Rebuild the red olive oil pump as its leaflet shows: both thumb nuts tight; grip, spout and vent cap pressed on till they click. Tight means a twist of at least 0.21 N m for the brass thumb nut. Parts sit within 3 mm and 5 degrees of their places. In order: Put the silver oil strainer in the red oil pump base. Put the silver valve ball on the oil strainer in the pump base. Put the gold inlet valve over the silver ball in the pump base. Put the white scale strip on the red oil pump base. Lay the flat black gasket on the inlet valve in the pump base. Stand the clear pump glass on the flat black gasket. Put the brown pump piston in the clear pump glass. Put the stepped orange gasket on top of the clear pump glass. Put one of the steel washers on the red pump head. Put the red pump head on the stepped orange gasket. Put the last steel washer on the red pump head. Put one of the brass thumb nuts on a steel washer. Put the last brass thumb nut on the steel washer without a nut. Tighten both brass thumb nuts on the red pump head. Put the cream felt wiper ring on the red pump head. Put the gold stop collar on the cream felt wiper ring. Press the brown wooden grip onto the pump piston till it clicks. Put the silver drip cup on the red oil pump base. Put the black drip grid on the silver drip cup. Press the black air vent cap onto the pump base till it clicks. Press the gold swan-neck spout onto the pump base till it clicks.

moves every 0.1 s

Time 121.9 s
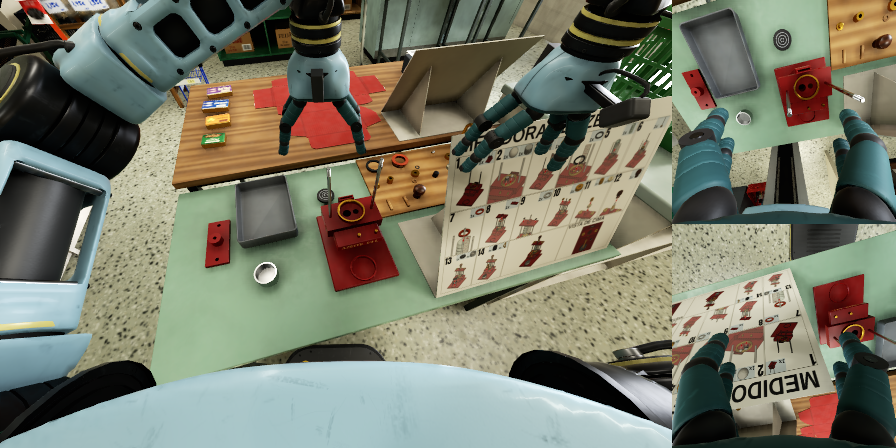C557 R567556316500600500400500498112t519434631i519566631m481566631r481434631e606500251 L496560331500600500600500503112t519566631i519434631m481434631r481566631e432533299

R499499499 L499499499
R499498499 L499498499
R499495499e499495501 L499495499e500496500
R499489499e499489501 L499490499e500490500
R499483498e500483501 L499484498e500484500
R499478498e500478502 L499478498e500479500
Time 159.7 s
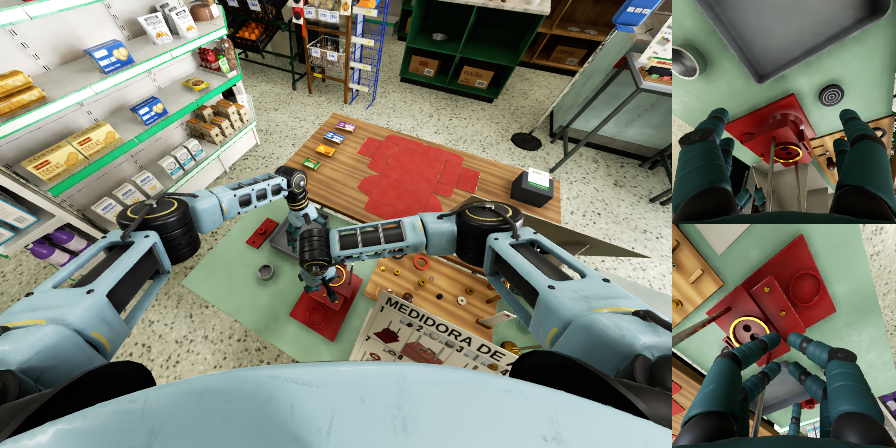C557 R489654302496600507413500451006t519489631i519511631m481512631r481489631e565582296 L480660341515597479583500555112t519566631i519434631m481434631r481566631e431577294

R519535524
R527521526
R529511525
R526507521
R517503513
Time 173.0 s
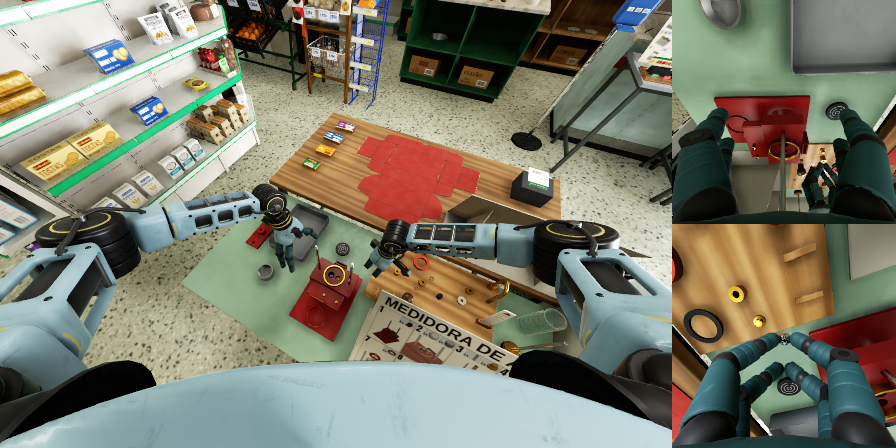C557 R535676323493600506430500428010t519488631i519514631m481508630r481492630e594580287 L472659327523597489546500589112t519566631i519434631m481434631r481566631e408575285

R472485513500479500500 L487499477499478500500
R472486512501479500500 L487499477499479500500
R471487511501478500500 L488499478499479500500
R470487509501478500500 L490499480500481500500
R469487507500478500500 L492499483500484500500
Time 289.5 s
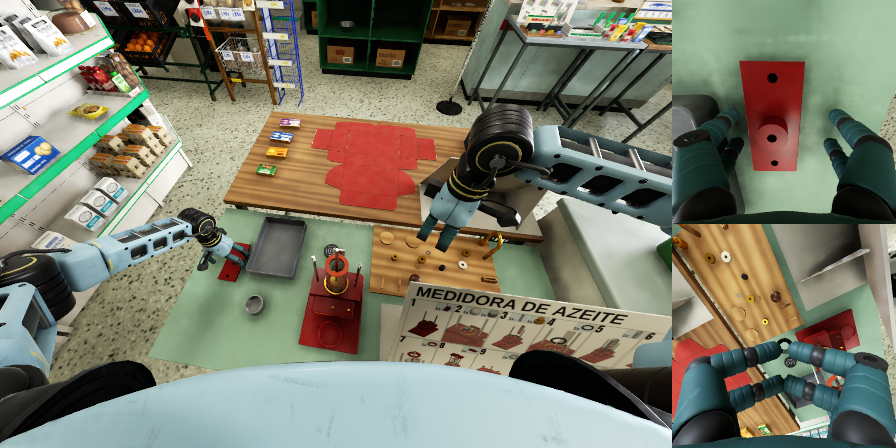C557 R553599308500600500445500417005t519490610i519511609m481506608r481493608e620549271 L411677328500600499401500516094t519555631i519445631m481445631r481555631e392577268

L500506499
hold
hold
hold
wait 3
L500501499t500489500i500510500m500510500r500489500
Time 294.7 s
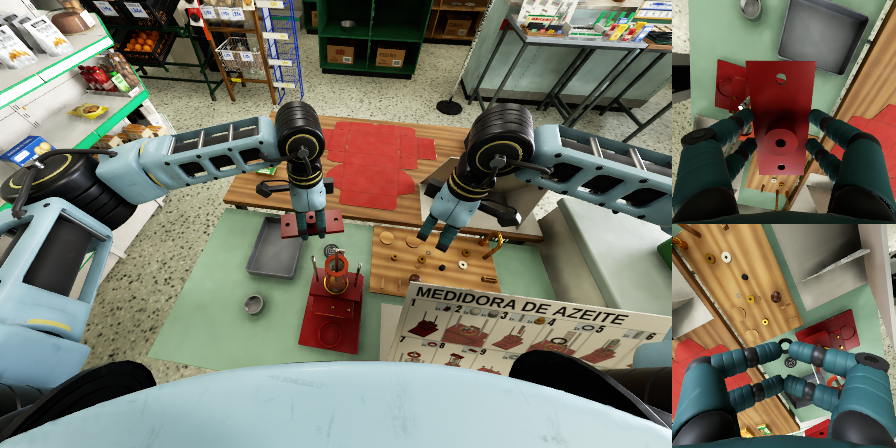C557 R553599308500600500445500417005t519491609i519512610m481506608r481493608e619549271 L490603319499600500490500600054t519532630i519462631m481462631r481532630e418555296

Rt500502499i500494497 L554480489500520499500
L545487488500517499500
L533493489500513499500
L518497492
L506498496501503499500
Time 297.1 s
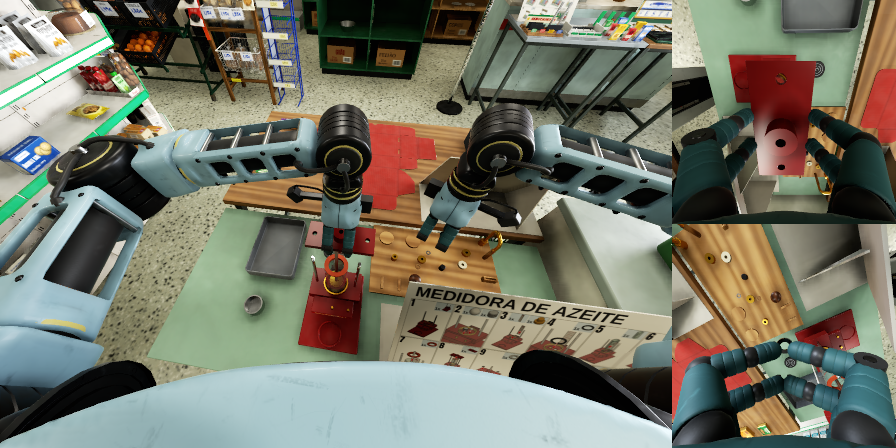C557 R552599308500600500445500417005t519490610i519511610m481506608r481493608e619549271 L503598305501600500516500599054t519532630i519462631m481462631r481532630e428554300

L489507482
L495506491
hold
hold
hold
hold
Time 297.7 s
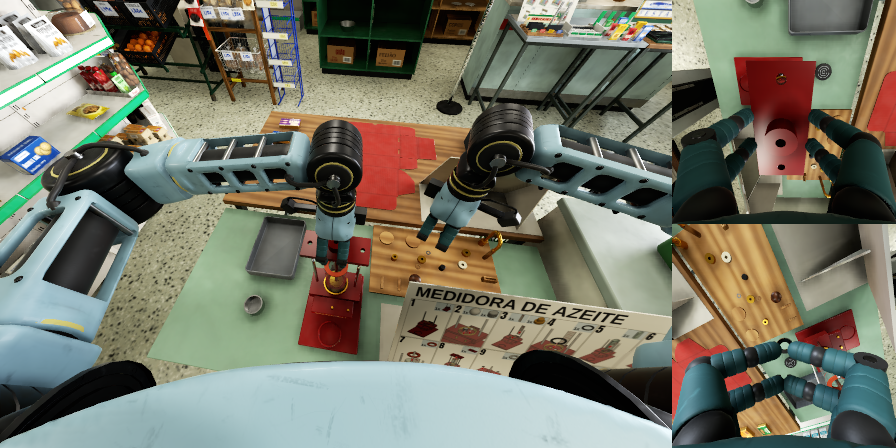C557 R552599308500600500445500417005t519490610i519511610m481506608r481493608e619549271 L502600302500600499516501599054t519532630i519462631m481462631r481532630e426555299

hold
hold
L499501499
L499503500
L499505500
L499505499
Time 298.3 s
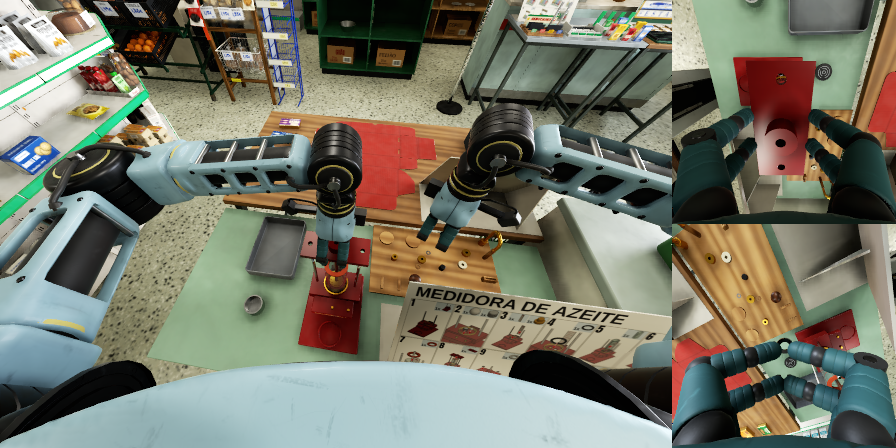C557 R552599308500600500445500417005t519490610i519511610m481506608r481493608e619549271 L502602302500600499516501599054t519532630i519462631m481462631r481532630e426556299

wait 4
L499499499
hold
hold
L499506498
L499514498
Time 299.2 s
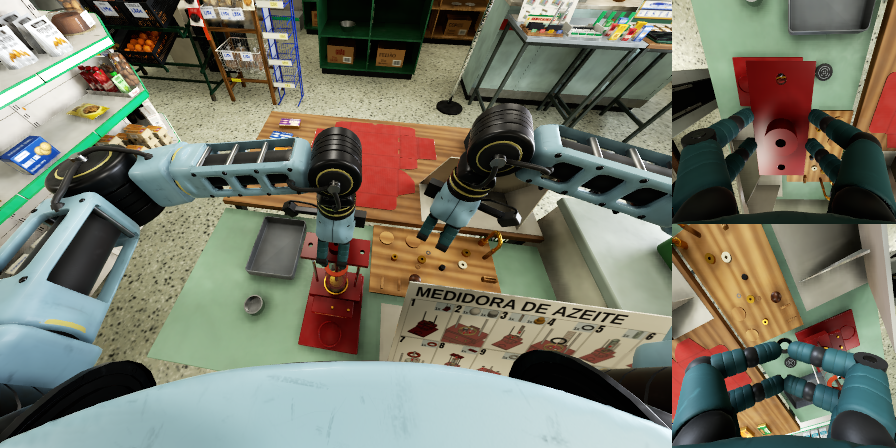C557 R552599308500600500445500417005t519490610i519511610m481506608r481493608e619549271 L502604302500600499516501599054t519532630i519462631m481462631r481532630e426557299

L499521498
L499522498
L499519498
L499513498
L499507498
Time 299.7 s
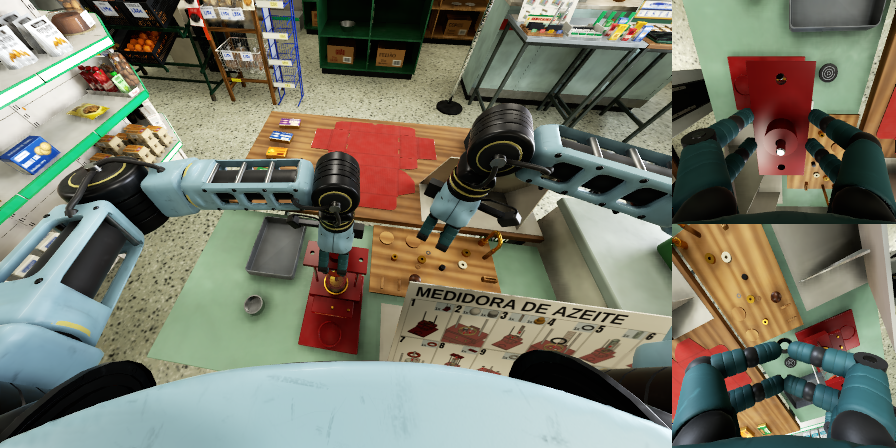C557 R552599308500600500445500417005t519490610i519511610m481506608r481493608e619549271 L502613302500600499516501599054t519532630i519462631m481462631r481532630e425561298

hold
hold
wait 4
L499500498
L499502498
L499504498
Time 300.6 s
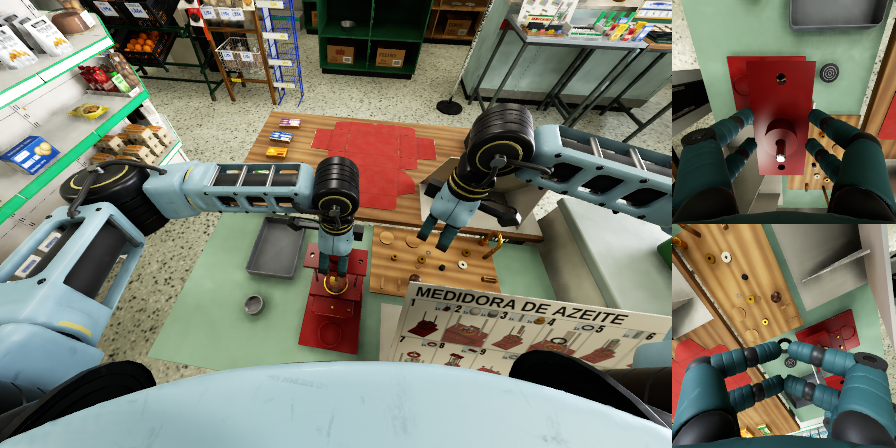C557 R552599308500600500445500417005t519490610i519511610m481506608r481493608e619549271 L502614302500600499516501599054t519532630i519462631m481462631r481532630e425561298

L499504499
L499503499
hold
hold
hold
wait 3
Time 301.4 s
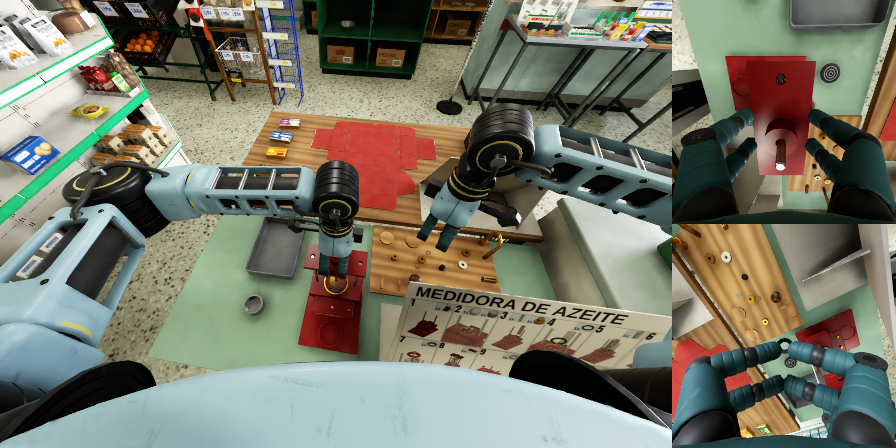C557 R552599308500600500445500417005t519490610i519511610m481506608r481493608e619549271 L502616302500600499516501599054t519532630i519462631m481462631r481532630e425562298

L499506498
L499513498
L499516498
L499513499
L499508499
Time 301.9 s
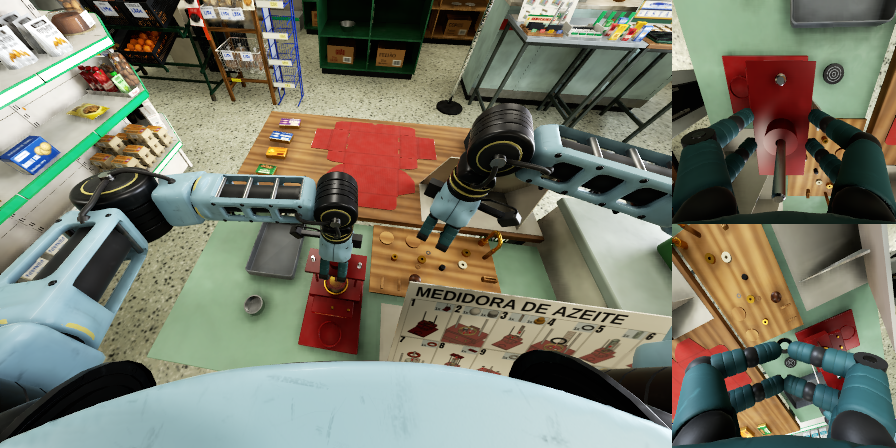C557 R552599308500600500445500417005t519490610i519511610m481506608r481493608e619549271 L502621301500600499516501599054t519532630i519462631m481462631r481532630e425564297

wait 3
L499500499t500493499i500513498m500513498r500488498
Lt500499500i500499500m500499500r500499500
Lt500502500i500498500m500498500r500502500
Lt500504500i500496500m500496500r500504500
Lt500511500i500492500m500492500r500511500
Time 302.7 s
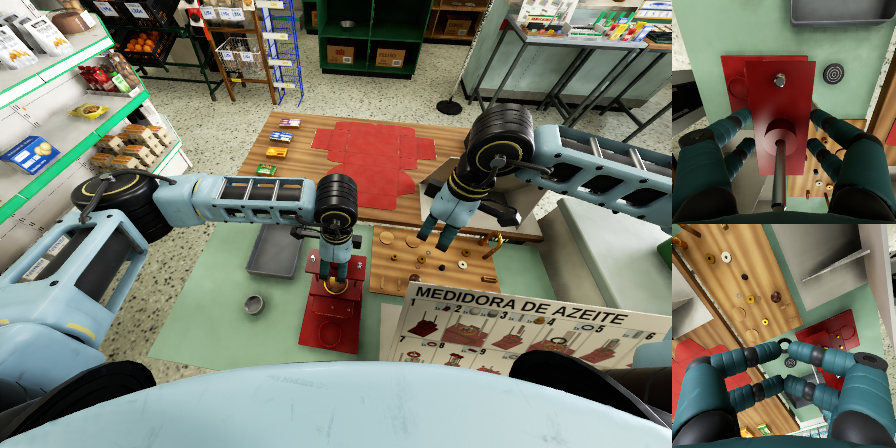C557 R552599308500600500445500417005t519490610i519511610m481506608r481493608e619549271 L502622302500600499516501599061t519535630i519458631m481458631r481535631e425565297

Lt500511501r500511500
Lt500507501i500498500m500498500r500508500
Li500502500m500502500r500503500
hold
hold
L499491499
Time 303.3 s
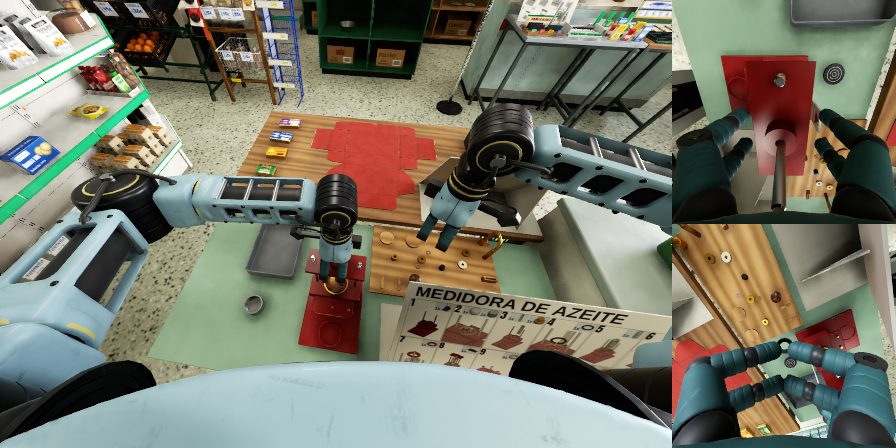C557 R552599308500600500445500417005t519490610i519511610m481506608r481493608e619549271 L502622302500600499516501599073t519544631i519456631m481456631r481544631e425565297

L499483499
L499478499
R497500499 L498478499500499500500
R488504500500501500500 L494477499500498500500
R476507501500502500500 L486477499500495500500
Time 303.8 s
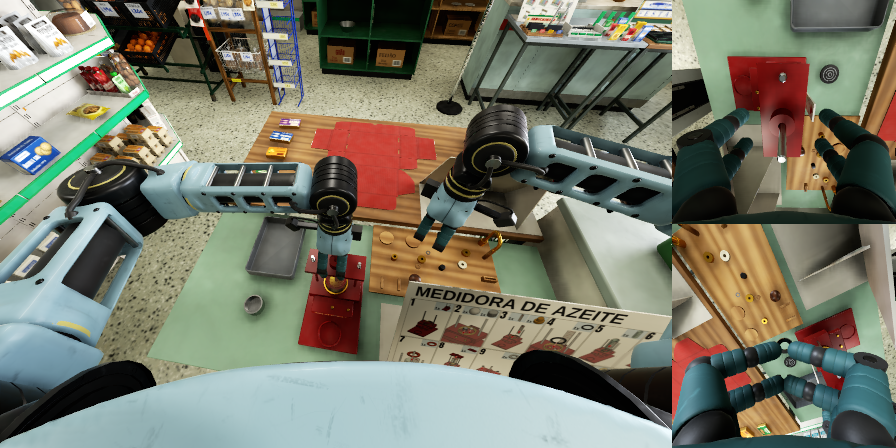C557 R550600309500600500444500417005t519490610i519511610m481506608r481493608e618549272 L501612302501600499514501599073t519544631i519456631m481456631r481544631e424561298

R461509502500503500500 L472479501500491500500
R449508504500504500500 L457484501500488500500
R442505504500505500500i500495496 L446490501500485500500
R439500504500506500500 L441495501500484501500
R439495502501506500500 L439499500500483501500
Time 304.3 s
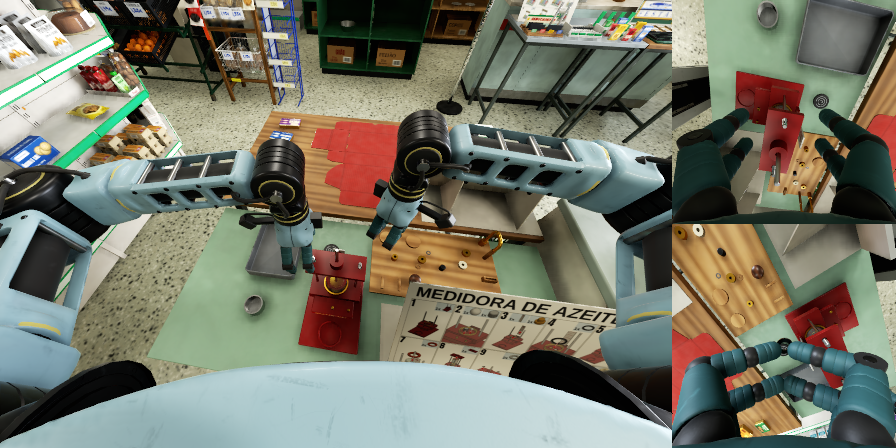C557 R528602311501600499438500421005t519490610i519511610m481506608r481493608e604551289 L481607302501600500494500600073t519544631i519456631m481456631r481544631e408558291

R439492501501505501500e448496533 L439501500500483501500
R439493500501505501500e445494529 L439502500499482501500
R440498498501505501500 L439501501499482501500
R442507496501506501500 L439501501500483501500
R445516493500506501500 L440500501500483501500e467489451
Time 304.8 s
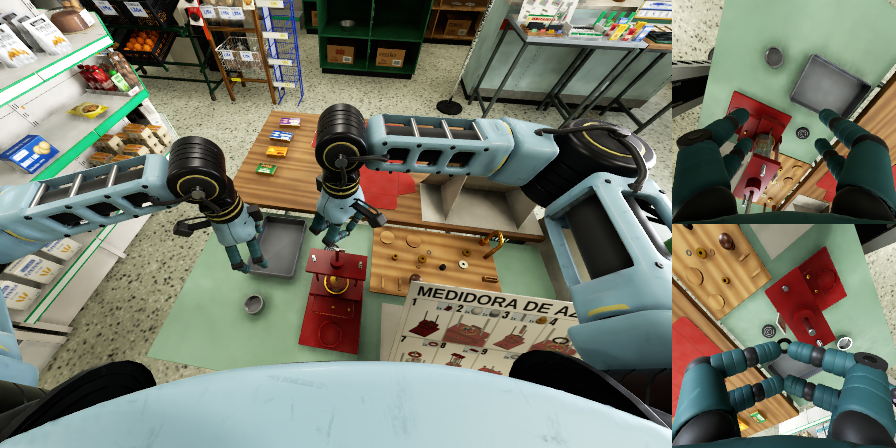C557 R501601310501600500432500427005t519490610i519511609m481506608r481493608e579549302 L454607303501600500467500595073t519544631i519456631m481456631r481544631e387556271

R452527491500505501500 L443500502500484501500
R461533489501504501500 L447499502500485501500
R472532491501504501500 L457499502500487501500
R482525493 L468499502500490501500
R491515496 L483499501
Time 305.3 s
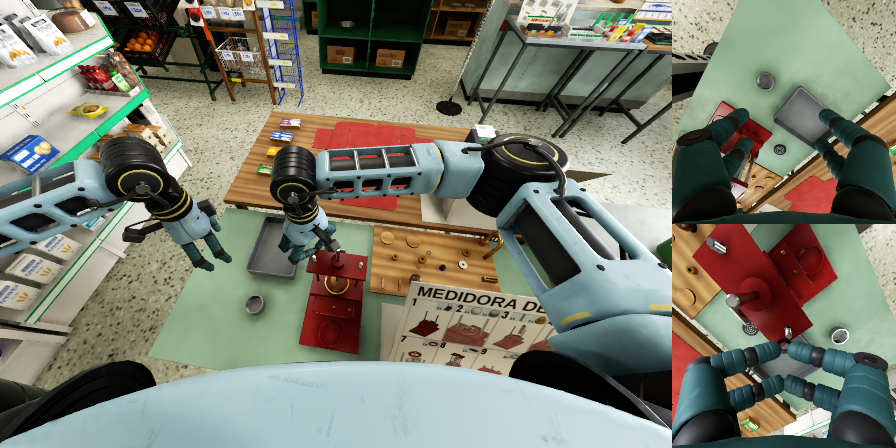C557 R486614307501600500428501431005t519490610i519511609m481506608r481493608e563555304 L434608305501600500449500586073t519544631i519456631m481456631r481544631e378552253

L493499500
hold
L501499499500500501500
R501500499500501501500
hold
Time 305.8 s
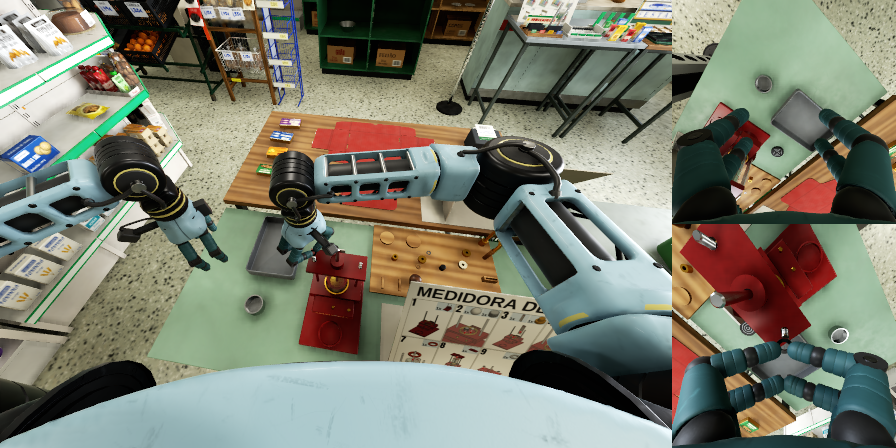C557 R486615307500600500428500431005t519490610i519511609m481506608r481493608e562556304 L432607305500600500448500586073t519544631i519456631m481456631r481544631e377552252

hold
R502499499
hold
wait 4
L502499499
R502499499 L503499499
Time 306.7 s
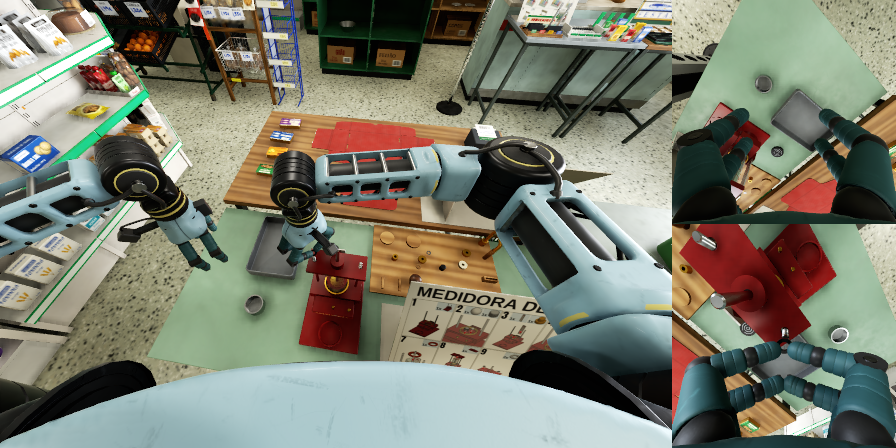C557 R486615307500600500427500431005t519490610i519511609m481506608r481493608e563556304 L432607305500600500448500586073t519544631i519456631m481456631r481544631e377552252

hold
hold
hold
R501504498
R500507498
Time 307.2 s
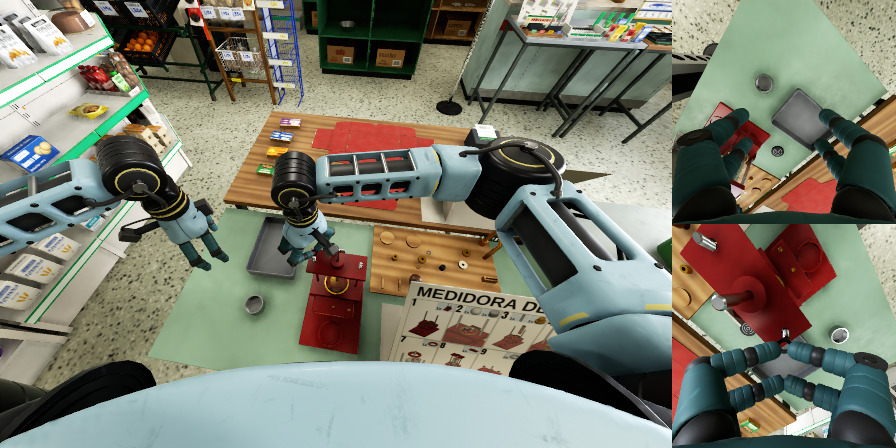C557 R486616307500600500427500431005t519490610i519511609m481506608r481493608e563557304 L433607305500600500448500586073t519544631i519456631m481456631r481544631e377552252

R500509498
R500508499
R501506499
hold
hold
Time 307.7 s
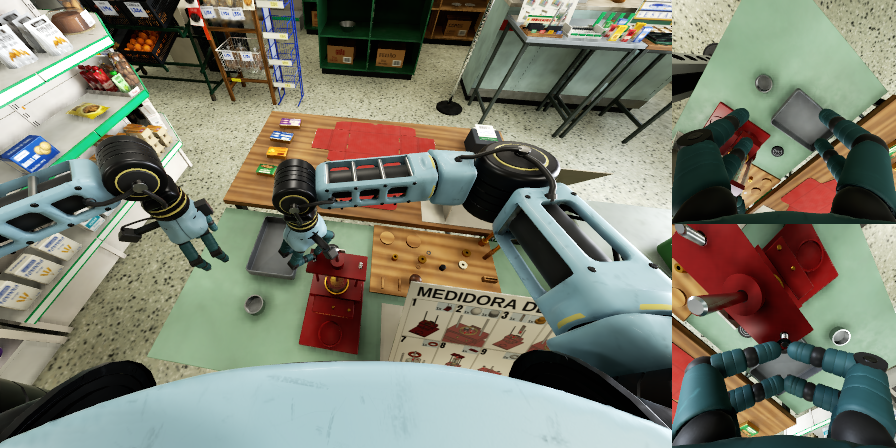C557 R486619307500600500427500431005t519490610i519511609m481506608r481493608e562558304 L433607305500600500448500586073t519544631i519456631m481456631r481544631e377552252

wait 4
R501501499
R500502499
R500504499
R501505499
hold
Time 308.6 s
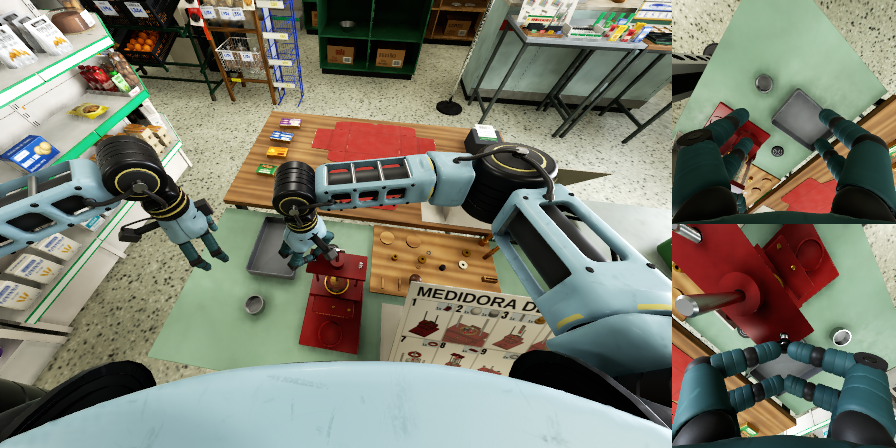C557 R486620307500600500427500431005t519490610i519511609m481506608r481493608e562559304 L433607305500600500448500586073t519544631i519456631m481456631r481544631e377552252

hold
Rt500504497i500496497
hold
hold
hold
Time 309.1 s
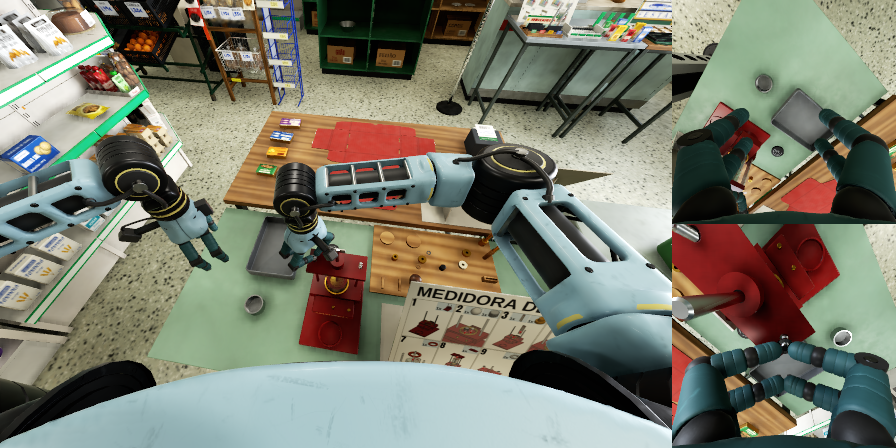C557 R486621307500600500427500431005t519491609i519511609m481506608r481493608e562559304 L433607305500600500448500586073t519544631i519456631m481456631r481544631e377552252

hold
R501503499
R501507499
R501510498
R501510498
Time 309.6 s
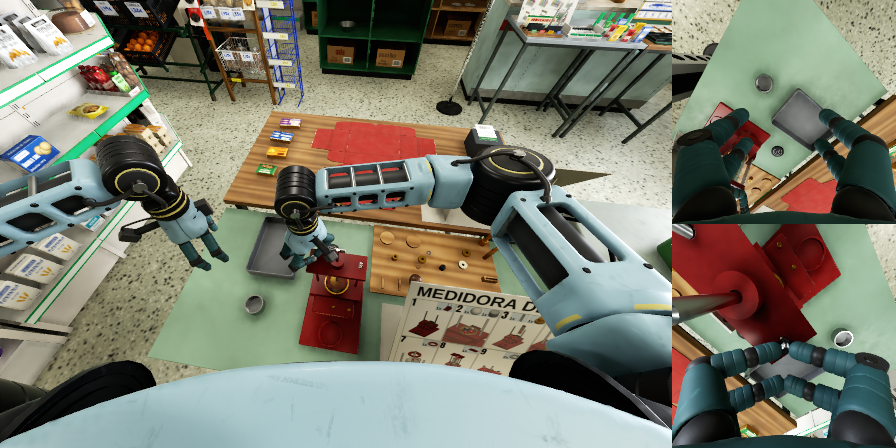C557 R486623307500600500427500431005t519491609i519512609m481506608r481493608e562560304 L433607305500600500448500586073t519544631i519456631m481456631r481544631e377552252

hold
R500503499
hold
hold
hold
Rt500501499i500497498m500499499r500501499
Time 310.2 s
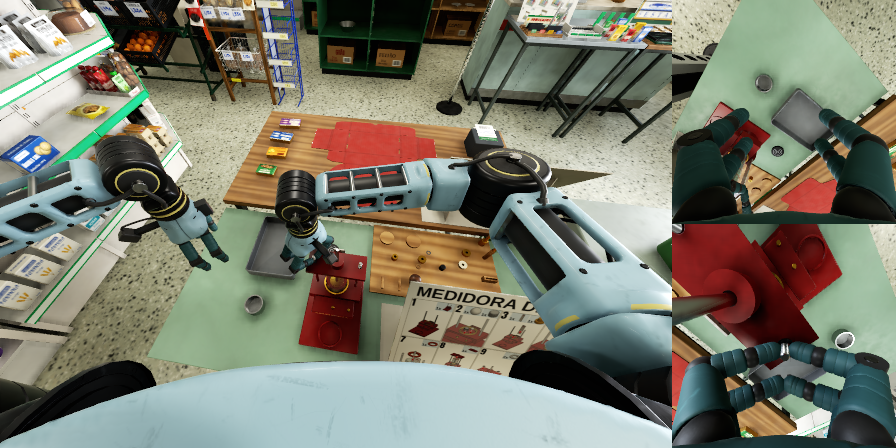C557 R485624307500600500427500431005t519491609i519512609m481506608r481493608e562561303 L433607305500600500448500586073t519544631i519456631m481456631r481544631e377552252

Rt500499500i500499500m500501500r500501500
Rt500498500i500502500m500502500r500498500
R501500499t500496500i500505500m500504500r500495500
Rt500490500i500512500m500511500r500488500
Rt500490500i500507500m500511501r500489501
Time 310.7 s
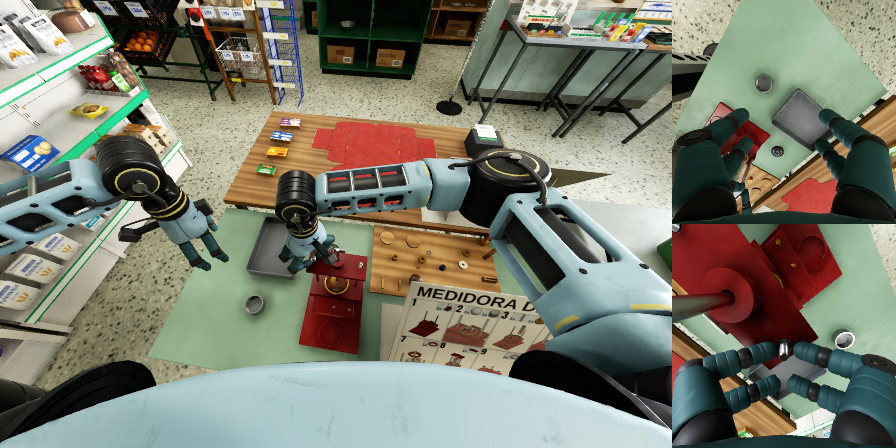C557 R485625307500600500427500431018t519484609i519518609m481513608r481486608e562561303 L433607305500600500448500586073t519544631i519456631m481456631r481544631e377552252

Rt500494500m500509501
Rr500496501
hold
hold
R501491499r500499500
R501483499
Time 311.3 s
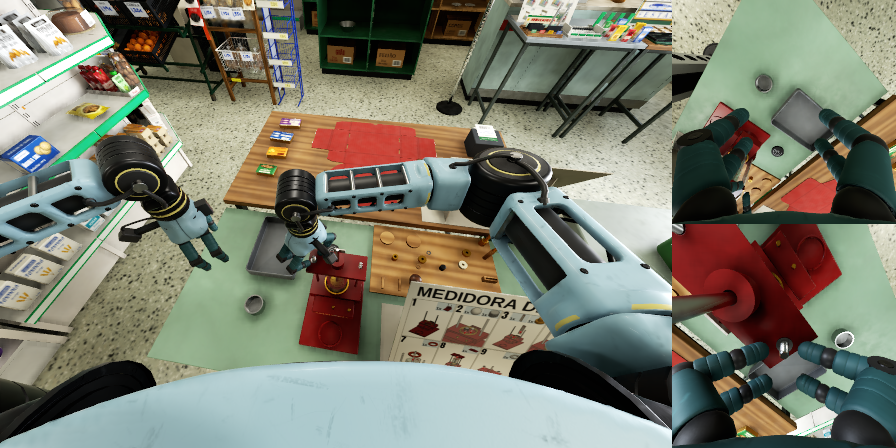C557 R485623307500600500427500431024t519480609i519520609m481520609r481480609e562560303 L433607305500600500448500586073t519544631i519456631m481456631r481544631e377552252

R502476501500498500500
R505473504500496500500
R511469511500491500500
R518467520500485500500
R527470528500481500500
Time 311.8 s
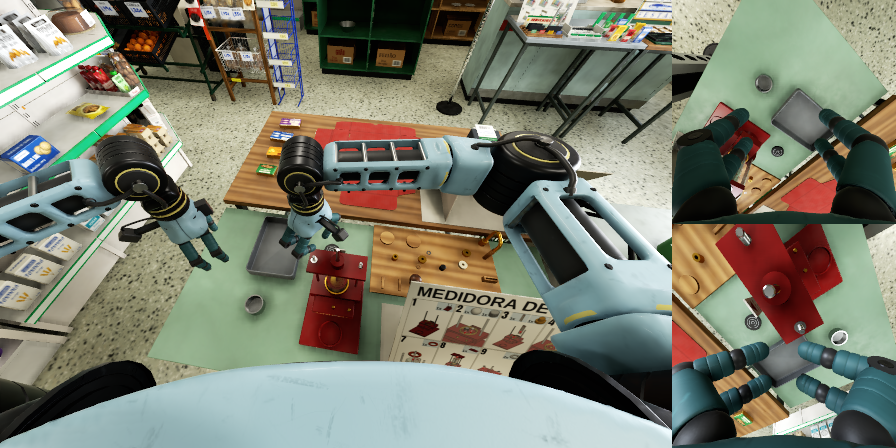C557 R490610312499600500437500422024t519480609i519520609m481520609r481480609e566554304 L433607305500600500448500586073t519544631i519456631m481456631r481544631e377552252

R535477532500479500500
R542491531500478499500
R546504528501478499500
R548516523501478500500
R548524518500478500500
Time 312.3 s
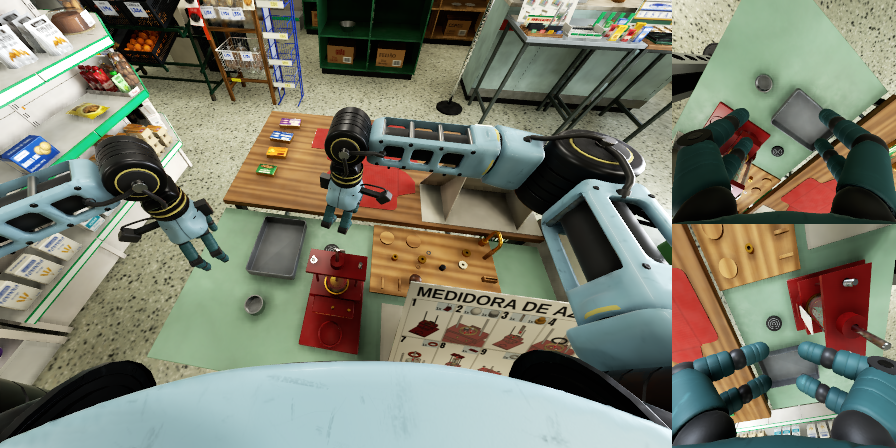C557 R508610325499600500466500406024t519480609i519520609m481520609r481480609e580552302 L433607305500600500448500586073t519544631i519456631m481456631r481544631e377552252

R547530513500478500500
R547533509500478499500
R546534506501478499500
R546535504501478499500
R545536503501478500500
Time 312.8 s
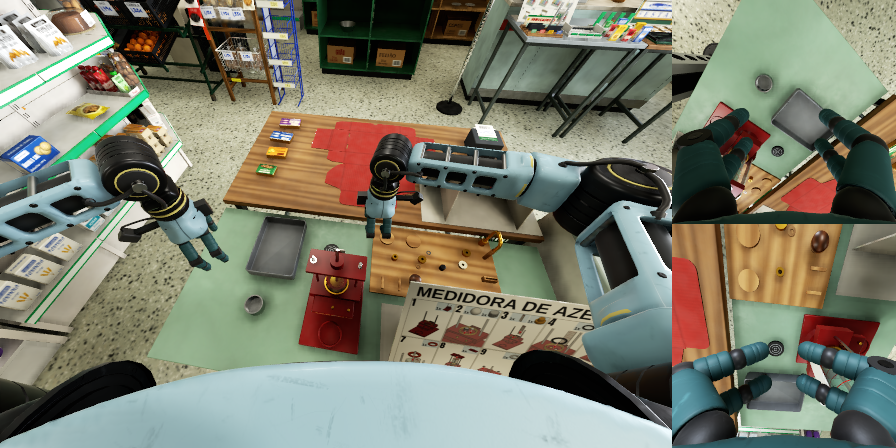C557 R529625329500600500500500400024t519480609i519520609m481520609r481480609e595558295 L433607305500600500448500586073t519544631i519456631m481456631r481544631e377552252

R545536503500478500500
R545536502500478500500
R545536501500478500500
R545536501501478500500
R544537501501478500500
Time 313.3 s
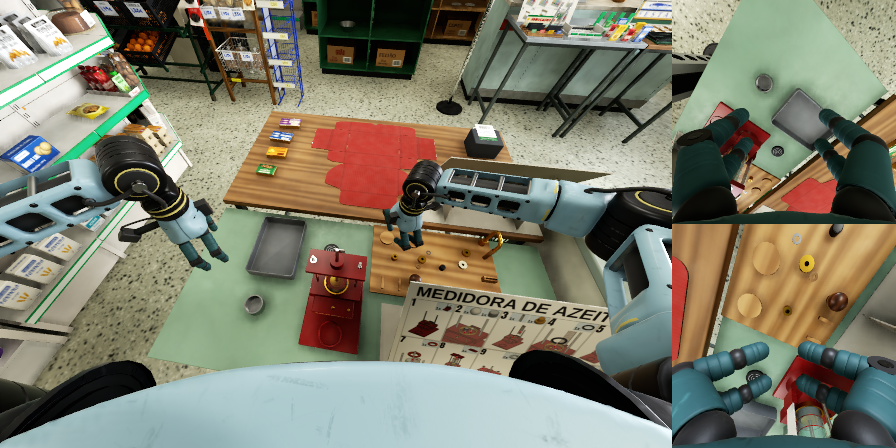C557 R549642331500600499534500406024t519480609i519520609m481520609r481480609e605562286 L433607305500600500448500586073t519544631i519456631m481456631r481544631e377552252

R544537503501478500500
R544537503501478500500
R544536505501478500500e507506491
R544536506501479500500e504506494
R543536508501478500500
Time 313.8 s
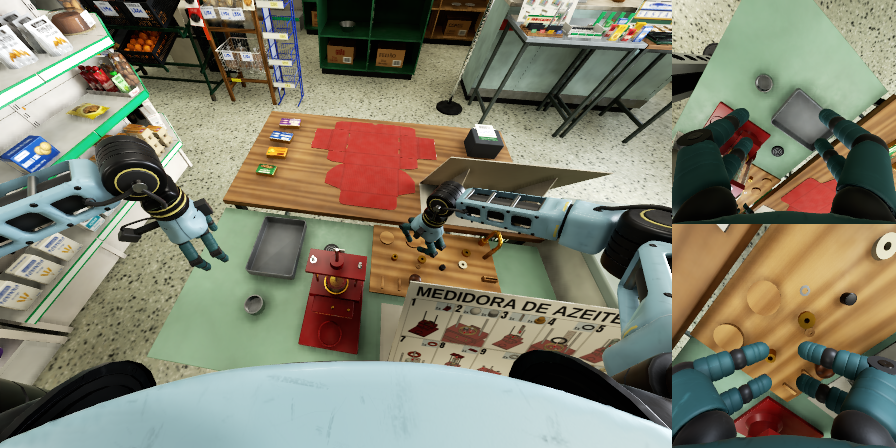C557 R568659333499600499564500423024t519480609i519520609m481520609r481480609e610565281 L433607305500600500448500586073t519544631i519456631m481456631r481544631e377552252

R543536509501478499500
R541535511501479499500
R538533512501480499500
R530527511501484500500
R522520508501488500500
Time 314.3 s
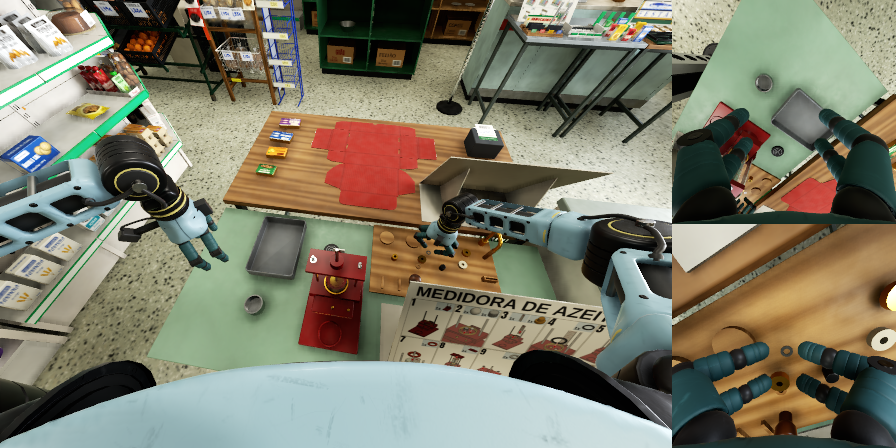C557 R585673338500600499584500445024t519480609i519520609m481520609r481480609e607571281 L433607305500600500448500586073t519544631i519456631m481456631r481544631e377552252

R512511505501493500500
R505504502
hold
hold
hold
hold
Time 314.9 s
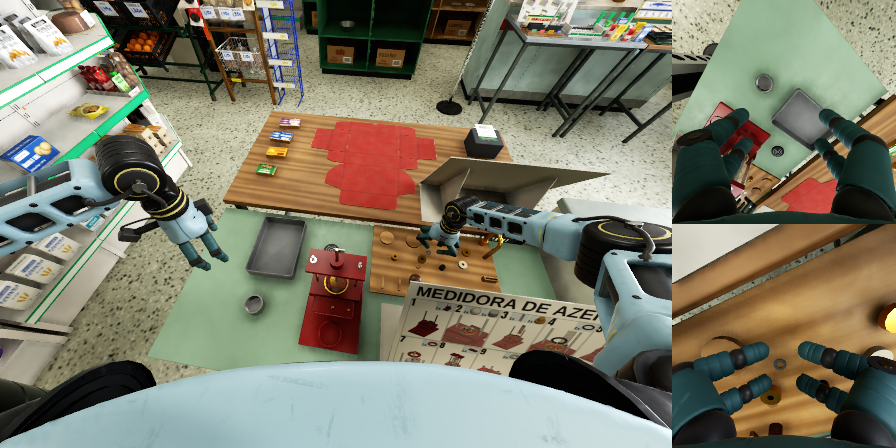C557 R587675339500600500586500449024t519480609i519520609m481520609r481480609e606573282 L433607305500600500448500586073t519544631i519456631m481456631r481544631e377552252

hold
hold
hold
R499499499
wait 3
R497506499
R496511500
R496513500
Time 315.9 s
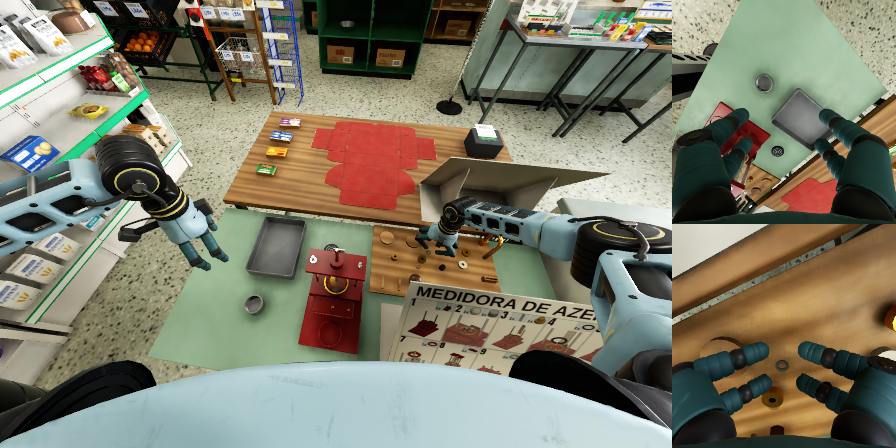C557 R586677340500600500586500449024t519480609i519520609m481520609r481480609e604574282 L433607305500600500448500586073t519544631i519456631m481456631r481544631e377552252

R498511500
R499508500
R499507499
hold
hold
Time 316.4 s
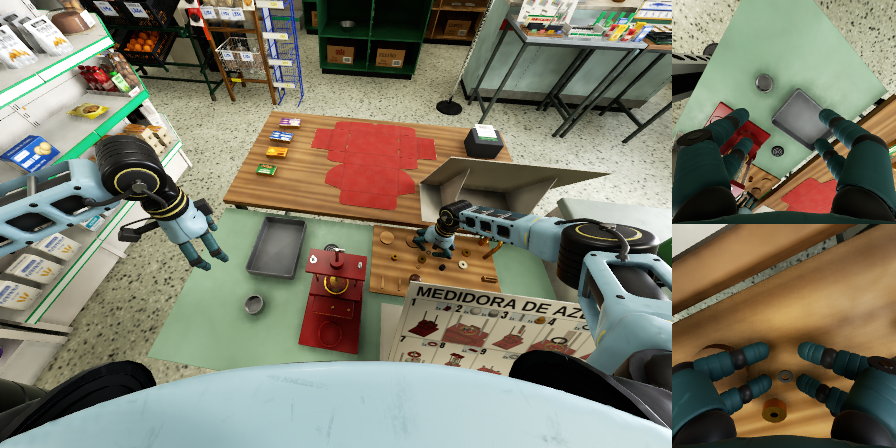C557 R585681340500600500586500449024t519480609i519520609m481520609r481480609e602577283 L433607305500600500448500586073t519544631i519456631m481456631r481544631e377552252

hold
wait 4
R500501499500499500500t500505500i500495500m500495500r500505500
hold
Rt500505500
Rt500505500i500496500m500496500r500504500
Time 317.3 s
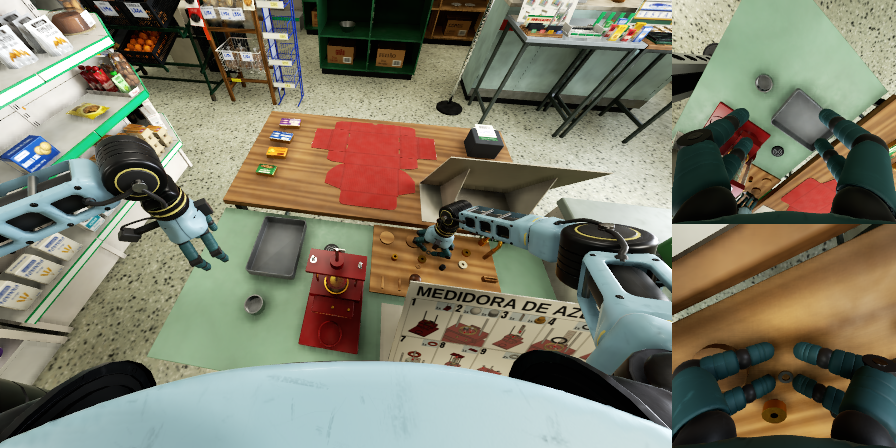C557 R585681340500600500587500450015t519485609i519515608m481515608r481484608e602577283 L433607305500600500448500586073t519544631i519456631m481456631r481544631e377552252

R501501498500501500500t500504501i500496501m500496501r500504501
Rt500504501i500496501m500496501r500504501
Rt500504501i500496501m500496501r500504501
R500501499t500505500i500495500m500495500r500505500
Rt500505500i500495500m500495500r500505500
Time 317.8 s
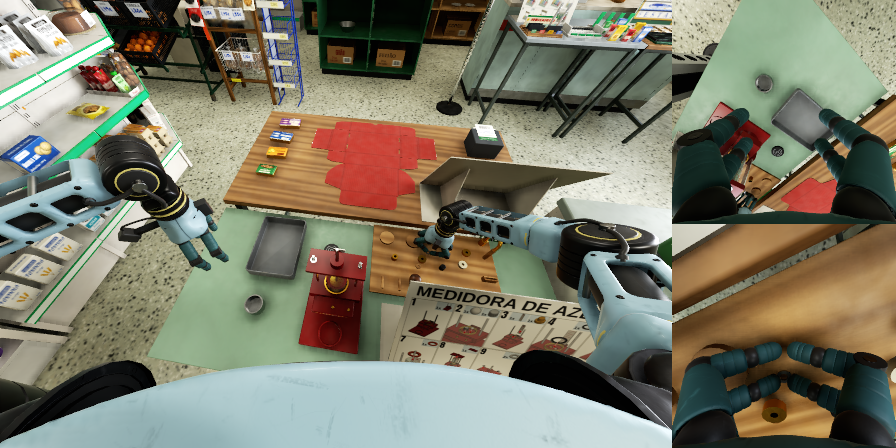C557 R586681340500600500586500449002t519491609i519510609m481511609r481489609e602577283 L433607305500600500448500586073t519544631i519456631m481456631r481544631e377552252

Rt500505500i500495500m500500499r500500499
Rt500500499i500499500m500498499r500502499
Rt500501498i500498497m500496497r500504497
Ri500497497m500495497r500505497
R501500499
R501497499i500498498
R500493499
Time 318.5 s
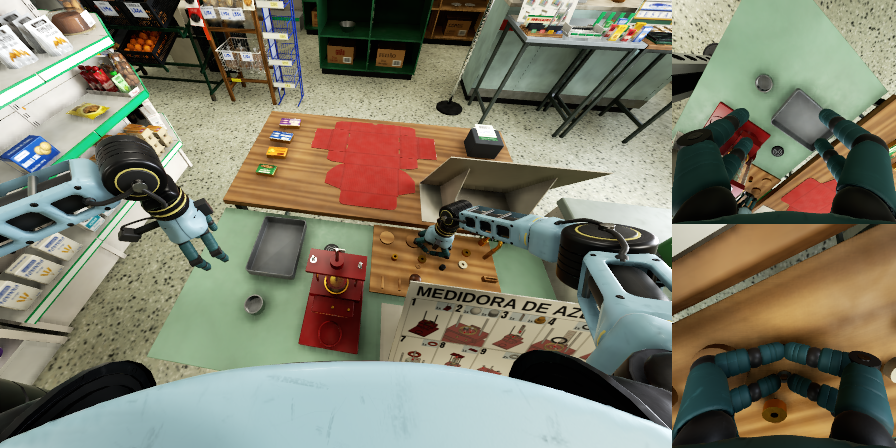C557 R585681340500600500586500449000t519494608i519507608m481511609r481489609e602577283 L433607305500600500448500586073t519544631i519456631m481456631r481544631e377552252

R500490499
R500489498
R500492498
hold
hold
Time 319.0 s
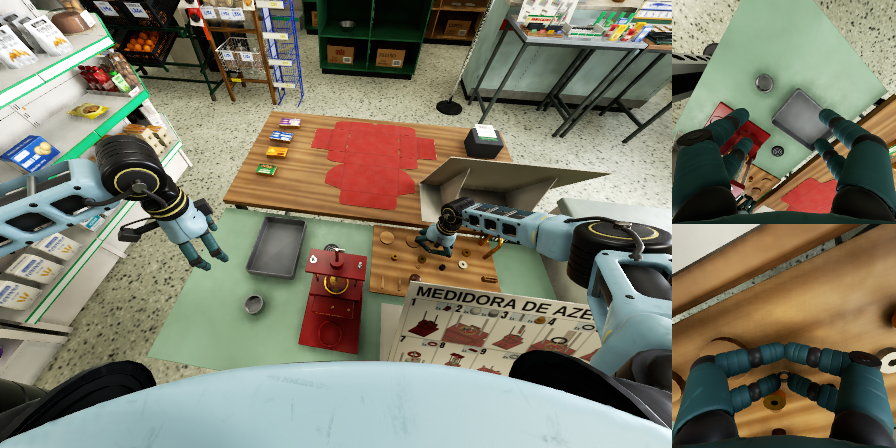C557 R585677340500600500586500449000t519494608i519507608m481511609r481489609e604574282 L433607305500600500448500586073t519544631i519456631m481456631r481544631e377552252

hold
hold
R493489497
R485478494
R475466488
R469459484
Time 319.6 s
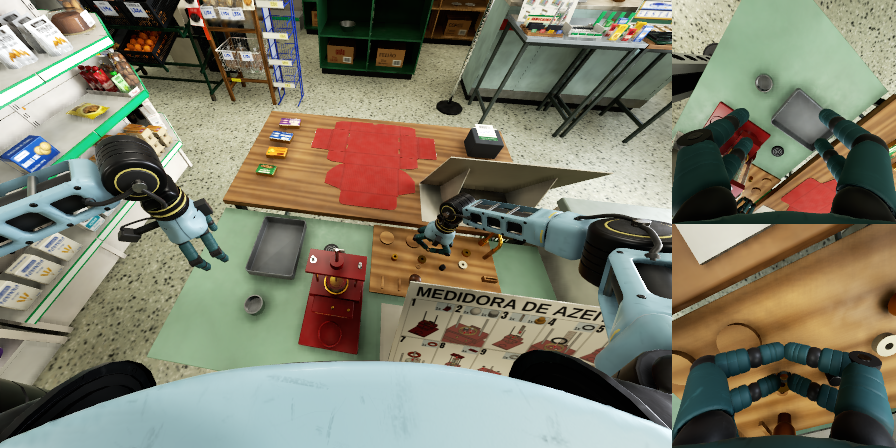C557 R581671338500600501586500449000t519494608i519507608m481511609r481489609e607571281 L433607305500600500448500586073t519544631i519456631m481456631r481544631e377552252

R464455480499503500500
R463454478499507500500
R462455477499509500500
R461455476499510501500e505482500
R461455476499511501500e502484502
